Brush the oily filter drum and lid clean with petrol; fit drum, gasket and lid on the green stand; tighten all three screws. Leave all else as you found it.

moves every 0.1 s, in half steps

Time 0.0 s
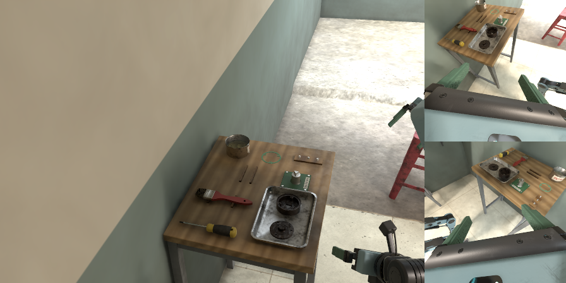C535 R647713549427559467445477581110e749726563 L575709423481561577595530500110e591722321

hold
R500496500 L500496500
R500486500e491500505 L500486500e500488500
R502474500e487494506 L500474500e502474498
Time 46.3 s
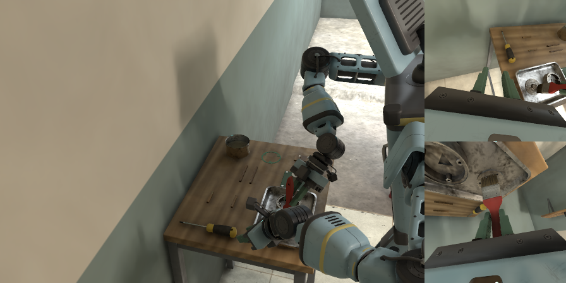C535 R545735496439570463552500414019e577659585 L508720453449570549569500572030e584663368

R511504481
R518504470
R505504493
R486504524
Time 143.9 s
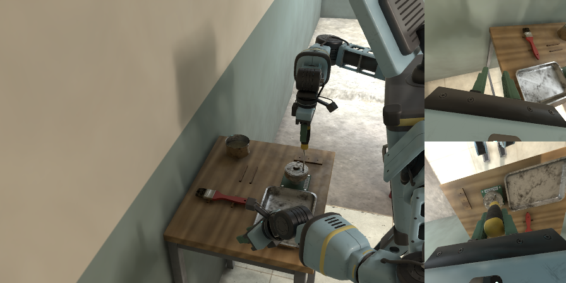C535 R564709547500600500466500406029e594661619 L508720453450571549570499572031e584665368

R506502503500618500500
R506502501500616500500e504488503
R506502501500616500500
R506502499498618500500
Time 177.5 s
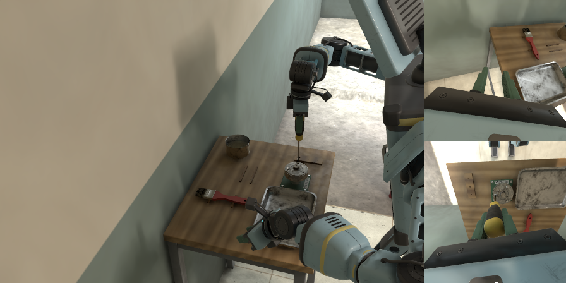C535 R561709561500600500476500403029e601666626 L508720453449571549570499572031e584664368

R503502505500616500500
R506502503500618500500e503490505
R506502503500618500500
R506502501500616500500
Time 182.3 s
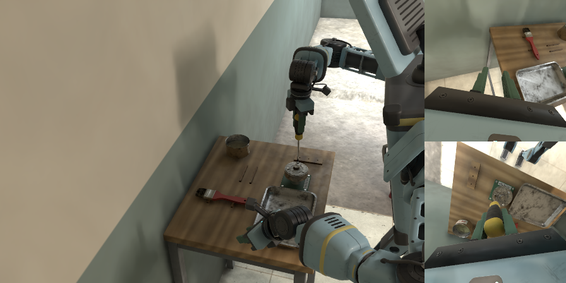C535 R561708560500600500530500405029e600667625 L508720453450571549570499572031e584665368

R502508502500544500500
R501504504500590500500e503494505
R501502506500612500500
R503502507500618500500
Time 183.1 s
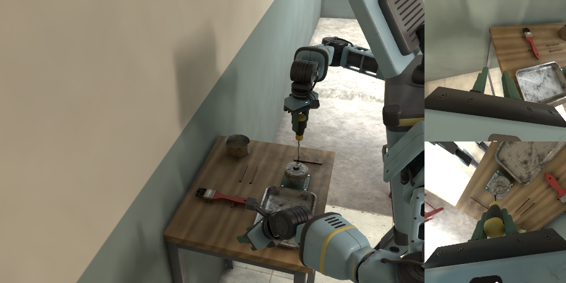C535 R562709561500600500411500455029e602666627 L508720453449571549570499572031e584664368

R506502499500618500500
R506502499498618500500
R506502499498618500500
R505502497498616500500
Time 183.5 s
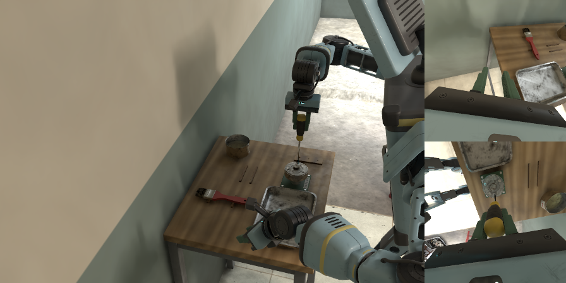C535 R563709561500600500405500530029e602665627 L508720453449571549570499572031e584664368

R503502494500616500500e500490498
R503502492500618500500
R501502494498616500500
R499502494498616500500
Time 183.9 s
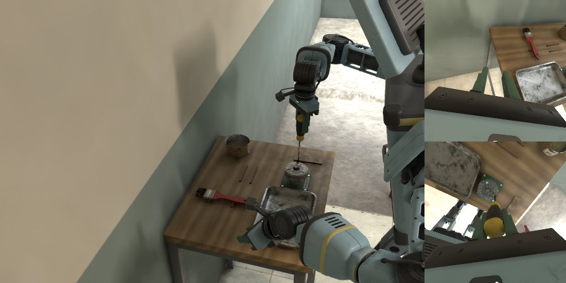C535 R564709560500600500462500592029e602664627 L508720453449571549570499572031e584665368

R499502494498618500500
R497502493498618500500e496490497
R497502493500616500500
R495502495500616502500
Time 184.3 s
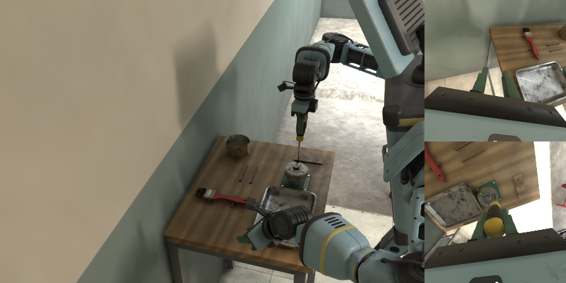C535 R563709559500600500555500583029e601662626 L508720453450571549570499572031e584665368

R494502497500618502500
R494502499498610502500
R496502499500568500500
R498502500500526500500
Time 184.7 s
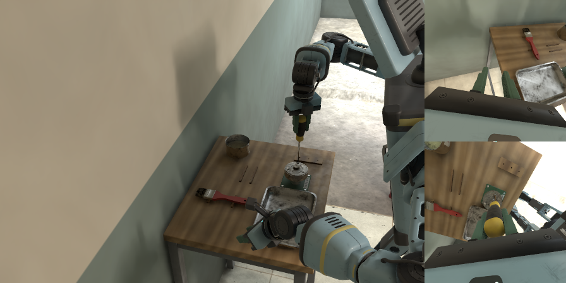C535 R563709559500600500597500526029e601662626 L508720453449571549570499572031e584664368

hold
hold
R498494500
R500488500500490500500
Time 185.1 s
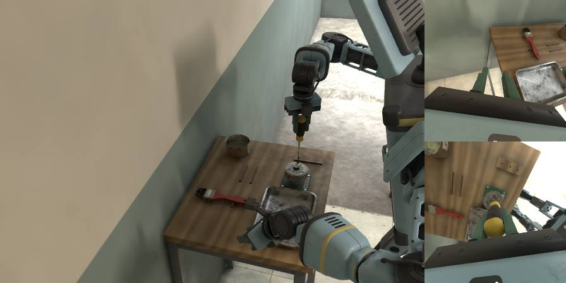C535 R563709559500600500597500523029e601662626 L508720453449571549570499572031e584664368

R502488500500450500500
R504496501500408500500
R506500503500386500500e504502503
R505500505500384500500
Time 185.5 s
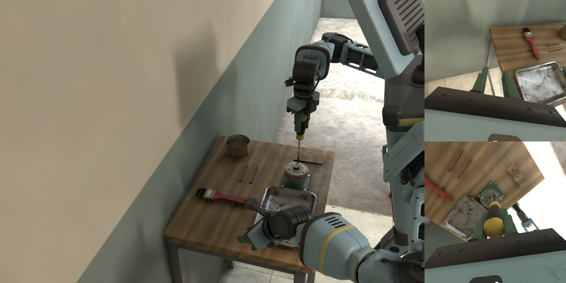C535 R563708559500600500577500564029e601662626 L508720453449571549570499572031e584664368

R503498505500382500500
R503500505502382500500
R501500506502384500500
R501500506500384500500e505504505
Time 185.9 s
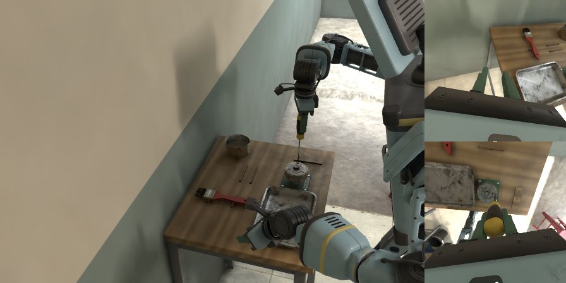C535 R564707560500600500500500600029e601664627 L508720453449571549570499572031e584664368

R499500506500384500500
R497500506500384500500
R497500504500382500500
R495500503500382500500
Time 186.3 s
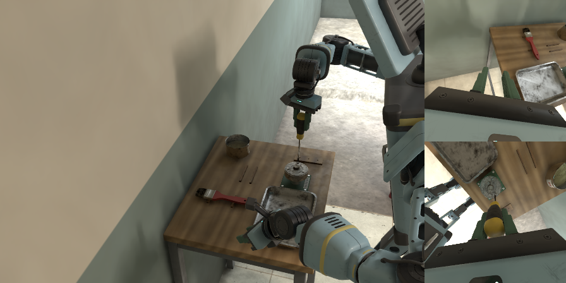C535 R563707561500600500417500556029e602665627 L508720453449571549570499572031e584664368

R495500503500384500500e500500500
R493500503502382500500
R494498501502382500500
R494500499500382500500
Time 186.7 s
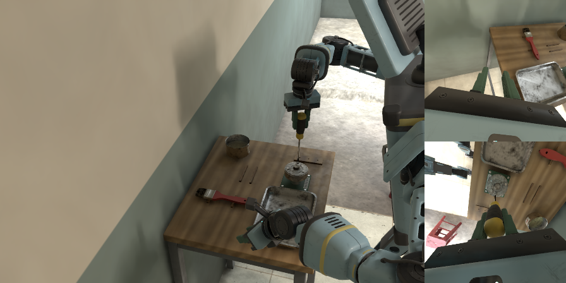C535 R562708562500600500401500483029e602666627 L508720453449571549570499572031e584664368

R494500497500382500500
R494500497502382500500
R497500495502382500500e495498495
R497500493500384498500
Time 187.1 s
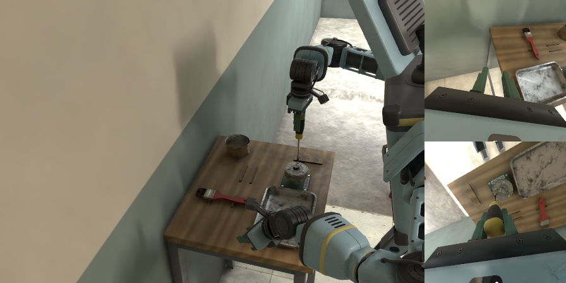C535 R561708561500600500460500408029e601667626 L508720453449571549570499572031e584664368

R499500494500384498500
R499504496500390500500
R498508498500432500500
R500510500500482500500
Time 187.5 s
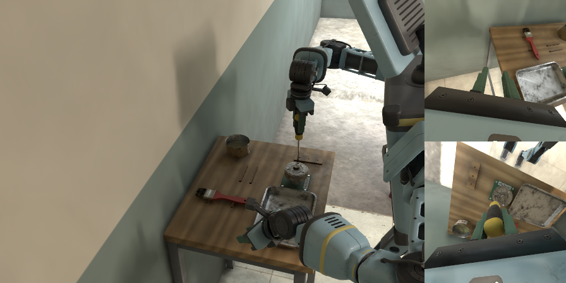C535 R561709560500600500530500405029e600668625 L508720453449571549570499572031e584664368

R500506502500544500500
R501502504500592500500
R503502507500614500500e505492505
R503502507500616500500
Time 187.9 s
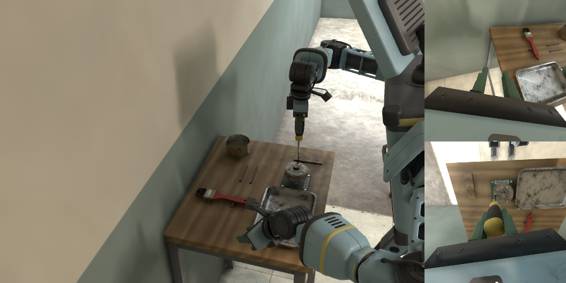C535 R561709561500600500476500403029e601668626 L508720453449571549570499572031e584664368

R503502505500616500500
R506502503500616500500e505488505
R506502503500618500500e507470507
R506502501500618500500
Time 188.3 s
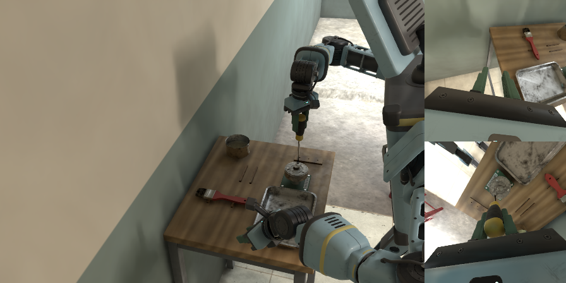C535 R562709561500600500416500446029e602665627 L508720453449571549570499572031e584664368

R506502499500618500500
R506502499498616500500e504492503
R506502499498616500500
R505502497498618500500
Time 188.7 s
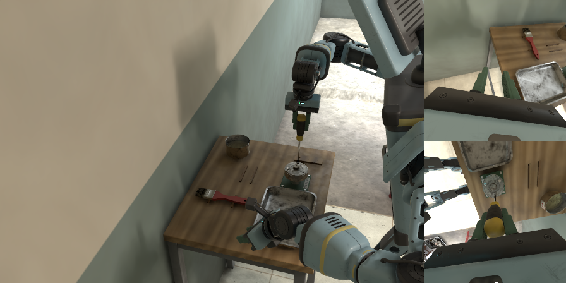C535 R563709561500600500404500530029e603662628 L508720453449571549570499572031e584664368

R503502494500618500500
R503502492500618500500
R501502492498616500500e500490498
R499502494498616500500e500488498
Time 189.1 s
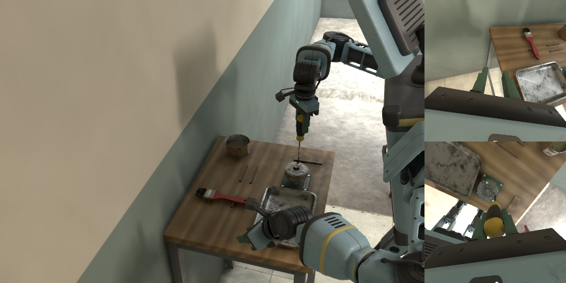C535 R564709560500600500472500596029e602661627 L508720453449571550570499572031e584664368

R499502494498618500500
R497502493498618500500
R497502493500616500500
R495502495500616500500
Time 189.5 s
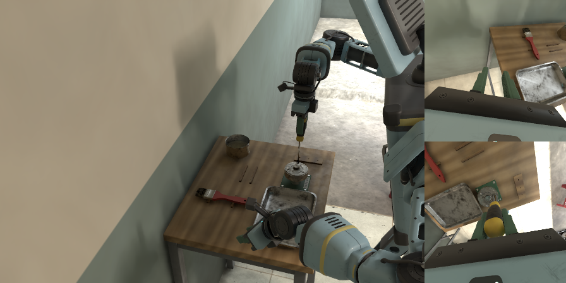C535 R563709559500600500555500584029e601660626 L508720453450571549570499572031e584665368

R494502497498618502500
R494502499498610502500e500490498
R496502499500570500500
hold
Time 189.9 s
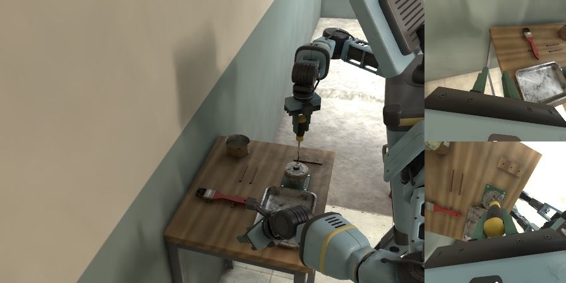C535 R562709559500600500597500525029e601658626 L508720453449571549570499572031e584664368

hold
hold
R500494500
R500488500500492500500
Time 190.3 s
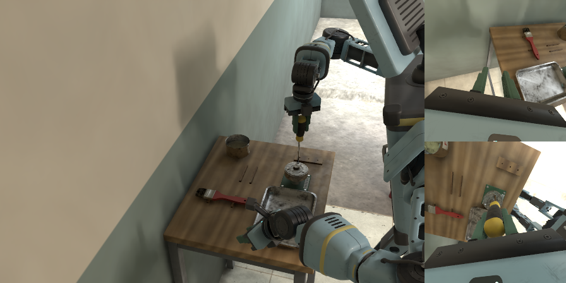C535 R562709559500600500597500524029e601658626 L508720453450571549570499572031e584665368

R502488500500452500500
R504496501500408500500
R506500503500386500500
R506500503500382500500e503506505
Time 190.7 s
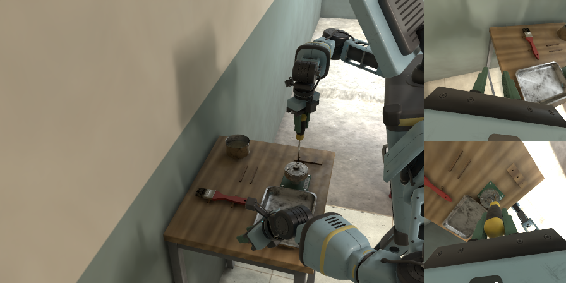C535 R563708559500600500577500564029e601659626 L508720453449571549570499572031e584664368

R503500505500384500500
R503500505500382500500
R501500506500382500500
R501500506500384502500e505504505
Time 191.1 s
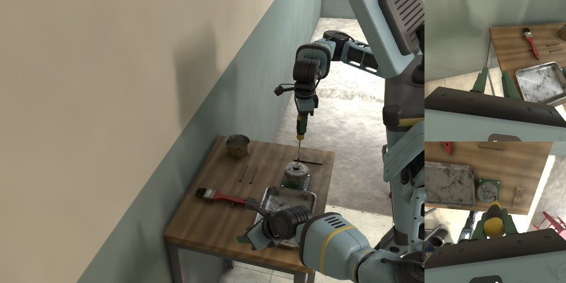C535 R564708560500600500489500599029e602661627 L508720453449571549570499572031e584664368

R499500506500384500500
R497500506502382500500
R495500505500382500500
R495500503500384500500
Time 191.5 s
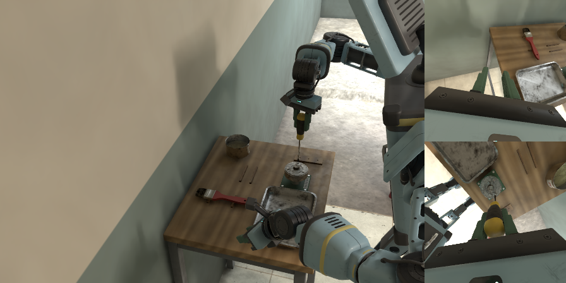C535 R563708561500600500417500555029e602663627 L508720453449571549570499572031e584664368

R495498503500384500500e500502500
R496500501500382500500
R494500501500382500500
R494500499502382500500
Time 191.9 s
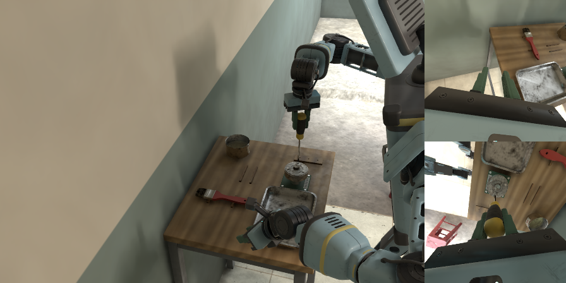C535 R562708561500600500401500483029e602664627 L508720453449571549570499572031e584664368

R494498499502382500500e495500495
R494500497500384500500
R497500495500384500500
R497500495500382500500
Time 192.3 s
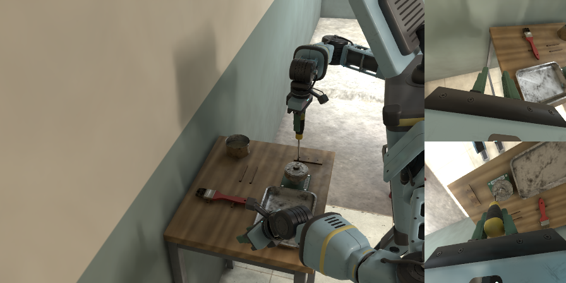C535 R561708561500600500450500414029e601665626 L508720453449571549570499572031e584664368

R497502493502382500500
R499502494502392500500e495500495
R501500496500432500500
R500500500500474500500
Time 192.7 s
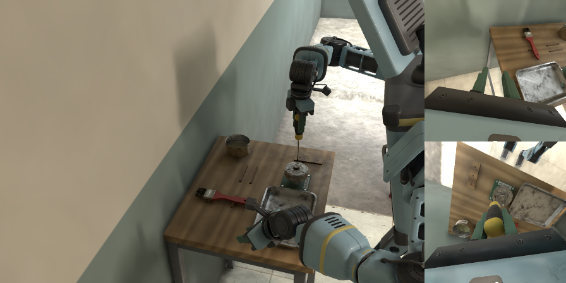C535 R561708560500600501528501404029e600666625 L508720453450571549570499572031e584664368

hold
R500500500
hold
R500504500
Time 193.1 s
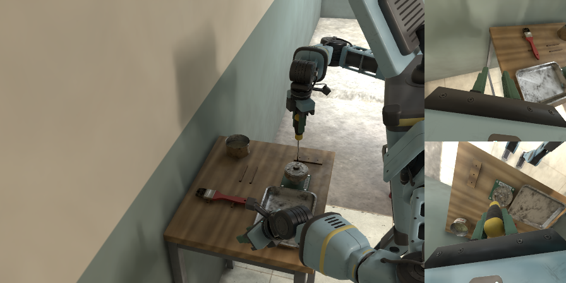C535 R561708560500600501533501405029e600666625 L508720453449571549570499572031e584664368

R500510500500508500500
R502508502498548500500
R501504506500590500500
R501502506500610500500
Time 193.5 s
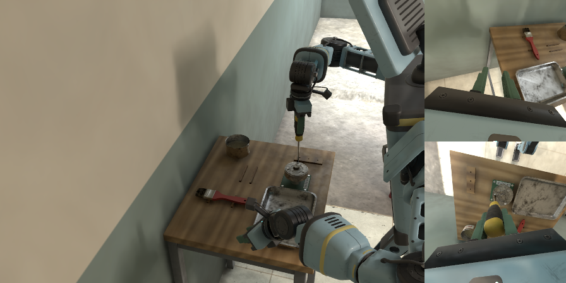C535 R561709560500600500509500400029e601666626 L508720453449571549570499572031e584664368

R503502507500612500500
R503502505500612500500e505492505
R505502505500614500500
R506502503500614500500
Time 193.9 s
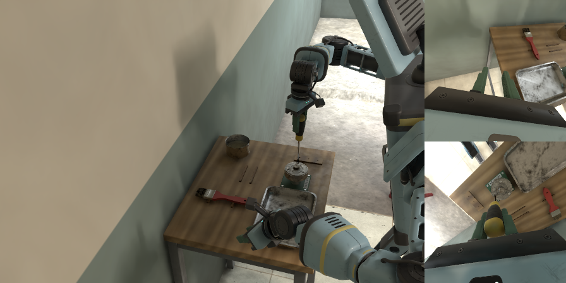C535 R562709561500600500425500434029e602665627 L508720453449571549570499572031e584664368

R506502501500614498500
R506502499500616498500
R506502499498614500500e504492503
R506502499498612500500
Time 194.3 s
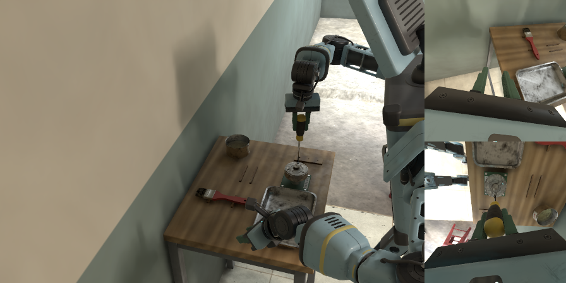C535 R563709561500600500401500514029e602664627 L508720453450571549570499572031e584665368

R505502497498612500500
R505502495500598500500
R503502494500582500500
R501502496498574500500
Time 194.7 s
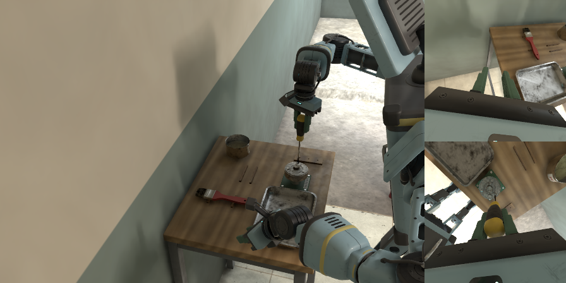C535 R564709561500600500435499576029e602664627 L508720453450571549570499572031e584664368

R501502496498570500500
R501502496498554500500
R500502498498534500500
R500502498498524500500e502494500
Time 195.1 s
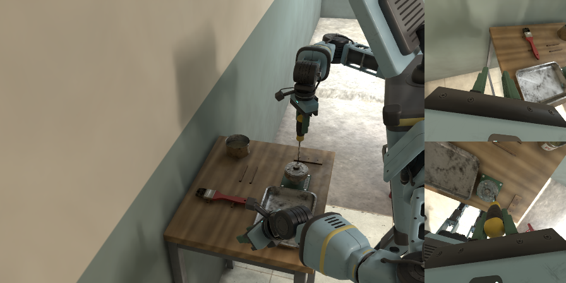C535 R564709560500600500470500595029e602663627 L508720453449571549570499572031e584664368

R500502498500524500500
R500502498500524500500
R498502498498526500500
R498502498498544500500
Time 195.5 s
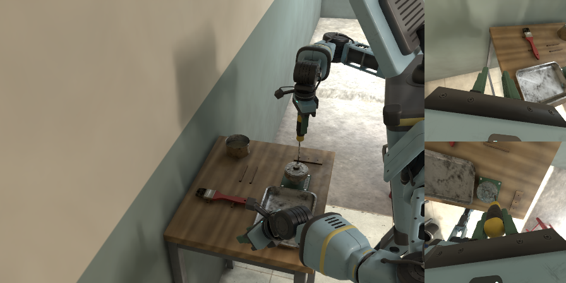C535 R564709560500600500486500599029e602662627 L508720453449571549570499572031e584665368

R499502496498562500500
R499502496500572500500
R499502496500572500500
R497502495500572500500
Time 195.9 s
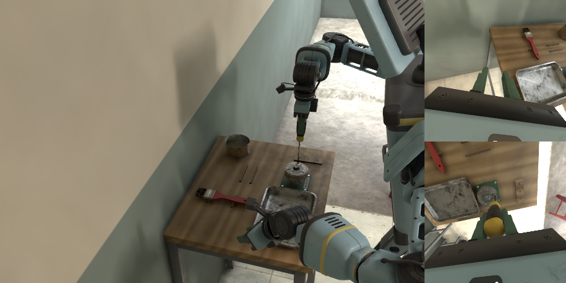C535 R564709559500600500532500595029e602662626 L508720453449571549570499572031e584665368

R497502495500570500500
R496502497498554502500
R498502500498536502500
R498502500500526502500e500492500
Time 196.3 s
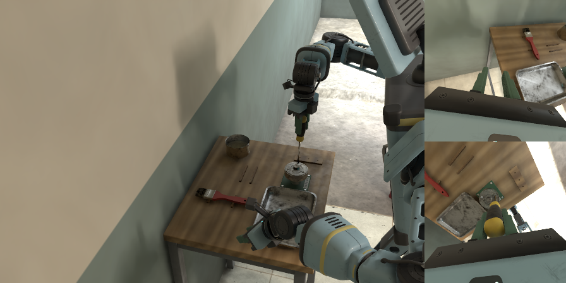C535 R563709559500600500571500570029e601662626 L508720453449571549570499572031e584665368

R498502498500524500500
R500500500500496500500
hold
hold
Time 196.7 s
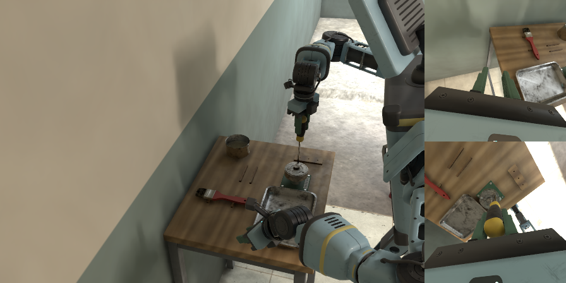C535 R563709559500600500573500568029e601661626 L508720453449571549570499572031e584664368

hold
hold
R500490500
R500480500
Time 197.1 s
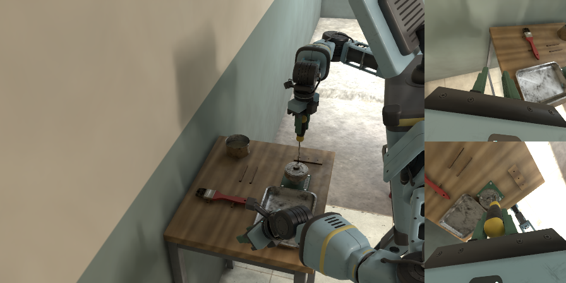C535 R563709559500600500573500568029e601661626 L508720453449571549570499572031e584664368

R500476500500494500500
R500480500500484500500
R500484502500450500500
R501486504500416500500
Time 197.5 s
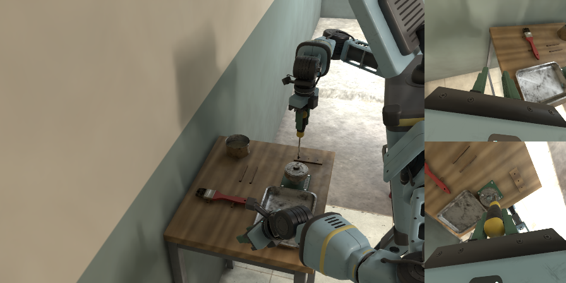C535 R563704559500600500560500580029e601659626 L508720453449571549570499572031e584664368

R503488505502402500500
R501488504502398500500
R500490502500396500500
R496492499500396500500
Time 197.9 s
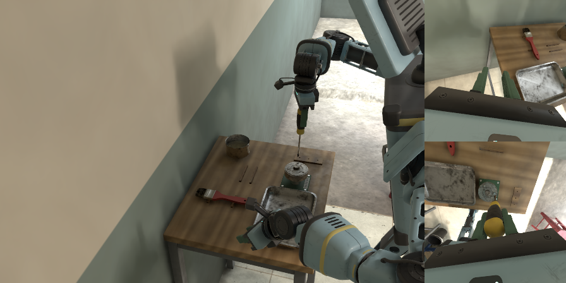C535 R564702560500600500498500600029e601660626 L508720453449571549570499572031e584664368

R492496497500398500500
R487498494500398500500e491502491
R485500494502398500500e493494493
R485500494502396500500e495480493
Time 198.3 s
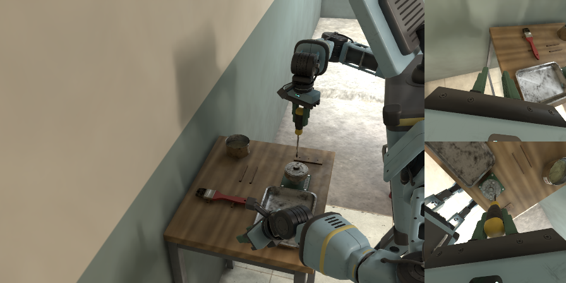C535 R561701559500600500423500564029e600661624 L508720453449571549570499572031e584664368

R487500494500396500500e493486493
R485498492500396500500e491498491
R483500490500398500500
R483498490500398500500
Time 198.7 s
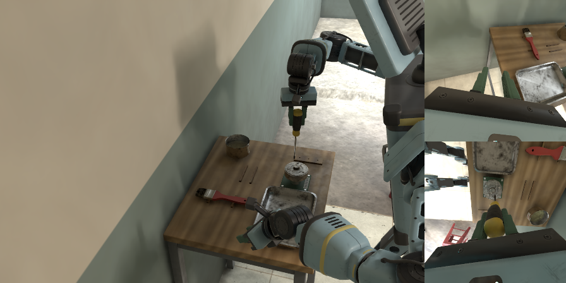C535 R558701557500600500400500492029e598659622 L508719453449571549570500572031e584664368

R483502490500396500500
R483500490500396500500
R484498488502396500500
R486500486502396500500e490478486
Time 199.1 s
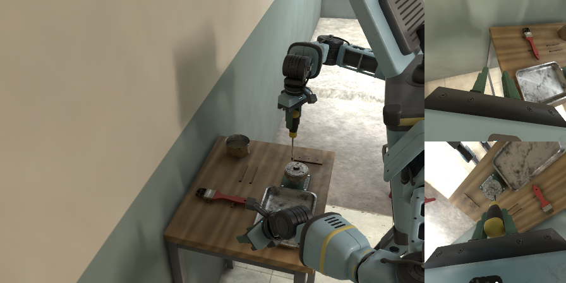C535 R554701555500600500434500425029e594662619 L508720453449571549570499572031e584665368

R486500484500396500500e492474489
R486498486500400500500e490490486
R490500488500416500500e490504488
R491498493500436500500e493502491
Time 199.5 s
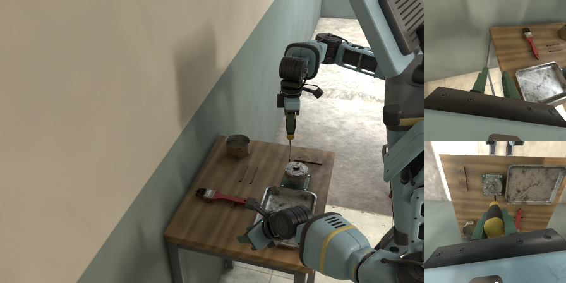C535 R552701552500600500493500400029e592659616 L508720453449571549570499572031e584664368

R495500493500460500500
R497498495500478500500
R498500500500490500500
R500500500
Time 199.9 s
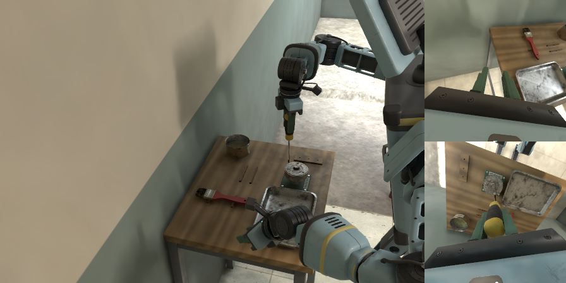C535 R551701551500600500520500402029e592659615 L508720453449571549570499572031e584665368

hold
R500500500500500500500
hold
hold
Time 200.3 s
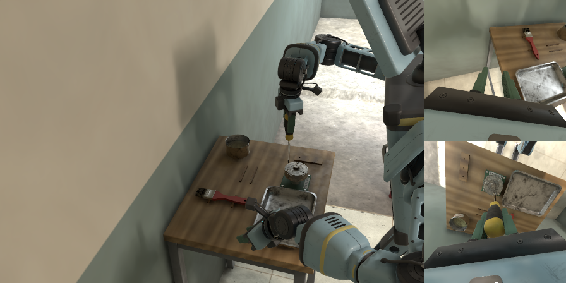C535 R551701551500600500520500402029e592659615 L508720453449571549570499572031e584665368

R502506502500520500500
R501512504500544500500
R501520506500564500500
R501524506500570500500
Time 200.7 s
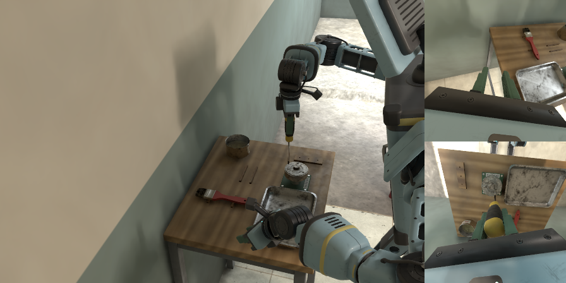C535 R551704552500600500492500400029e592660616 L508720453449571549570499572031e584665368

R501522504500548500500
R502518500
R500512500500504500500
R500508500
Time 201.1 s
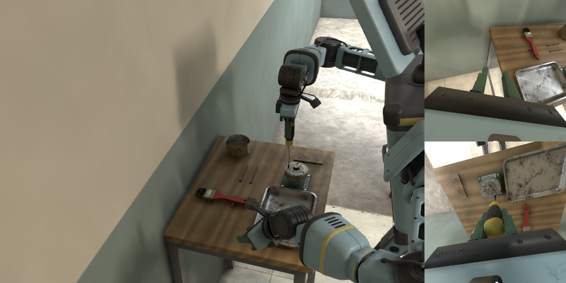C535 R551708552500600500471500404029e593662617 L508720453449571549570499572031e584665368

hold
hold
hold
hold
